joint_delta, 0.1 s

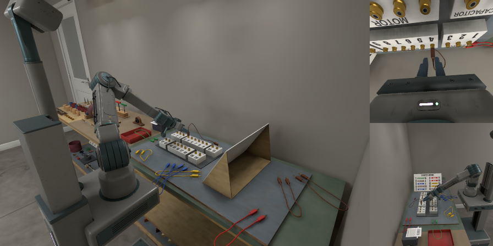R joints -68 49 -61 124 -26 -20 69, 620 117 116, 78 -11 -62, 12 99 -3, 17. Torso joints 488. Base. Camera -260 -674 629, 69 62 -36, 65 -75 -4

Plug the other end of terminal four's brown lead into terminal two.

R433457457496507650496500 B500500500
